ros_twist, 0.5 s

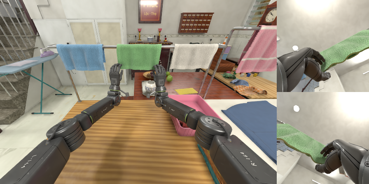R 753 -100 1113, 90 22 37, -36 -8 93, 34, tips 12 16 104, 17 63 105, 3 63 106, -10 64 102, -23 65 92. L 758 109 1118, 90 -23 37, 36 -9 -93, 34, tips 12 -16 105, 17 -63 105, 3 -63 106, -11 -63 103, -23 -65 92. Base. Head 0 32. Camera 145 0 1329, 85 0 -53, 0 -100 0

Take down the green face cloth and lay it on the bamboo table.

right_twist: {linear: {x: 0.000, y: 0.001, z: -0.001}, angular: {x: 0.00, y: 0.00, z: 0.00}}
right_gripper: {position: 0.034}
right_thumb: {thumb_x: 0.000, thumb_y: 0.000, thumb_z: 0.000}
right_index: {index_x: 0.000, index_y: 0.000, index_z: 0.000}
right_middle: {middle_x: 0.000, middle_y: 0.000, middle_z: 0.000}
right_ring: {ring_x: 0.000, ring_y: 0.000, ring_z: 0.000}
right_little: {little_x: 0.000, little_y: 0.000, little_z: 0.000}
left_twist: {linear: {x: 0.001, y: -0.001, z: 0.000}, angular: {x: 0.00, y: 0.00, z: 0.00}}
left_gripper: {position: 0.034}
left_thumb: {thumb_x: 0.000, thumb_y: 0.000, thumb_z: 0.000}
left_index: {index_x: 0.000, index_y: 0.000, index_z: 0.000}
left_middle: {middle_x: 0.000, middle_y: 0.000, middle_z: 0.000}
left_ring: {ring_x: 0.000, ring_y: 0.000, ring_z: 0.000}
left_little: {little_x: 0.000, little_y: 0.000, little_z: 0.000}
cmd_vel: {linear: {x: 0.000, y: 0.000}, angular: {z: 0.000}}
head: {pan: 0.00, tilt: 0.00}
